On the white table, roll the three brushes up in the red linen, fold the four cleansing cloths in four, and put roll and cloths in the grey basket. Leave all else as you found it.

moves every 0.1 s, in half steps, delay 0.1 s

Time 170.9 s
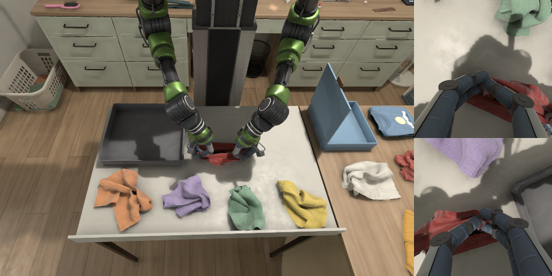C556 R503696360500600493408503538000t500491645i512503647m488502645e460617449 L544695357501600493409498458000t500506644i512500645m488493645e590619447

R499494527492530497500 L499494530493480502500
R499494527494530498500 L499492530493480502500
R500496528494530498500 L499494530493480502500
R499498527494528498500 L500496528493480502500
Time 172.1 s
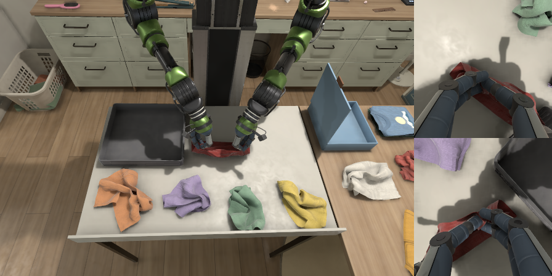C556 R504695368501599486424510564000t500491645i512503647m488502645e448612456 L544693365500599486420492441000t500506644i512500645m488493645e600615455

R498502506 L501502506
R498502512500498503500 L500502513501502498500
R497504520500496503500 L501504521500504497500
R497506526499494502500 L500506526498506499500
R499508530499492502500 L499510530498506499500
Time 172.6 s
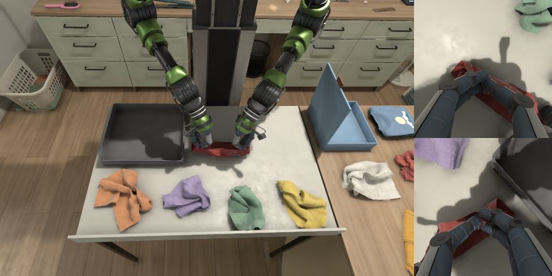C556 R503695370500599486423509563000t500491645i512503647m488502645e447611457 L544693367501599486419492442000t500506644i512500645m488493645e601614455

R498510532499492502500 L501510531498508499500
R499510530499492502500 L501512531498508499500
R499512530498492503500 L501512531498508499500
R499512530498490503500 L499516530498508499500
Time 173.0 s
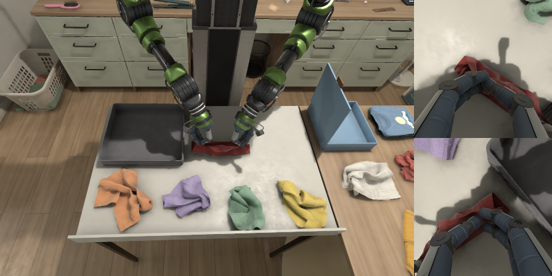C556 R503697375500599485420509559000t500491645i512503647m488502645e443610458 L544695372501599485416492446000t500506644i512500645m488493645e605613456

R499514530499490502500 L499516530498508499500
R498516529499490502500 L499518527498508499500
R499516527499492502500 L500518526498506499500
R499516524499492502500 L501520524498506499500
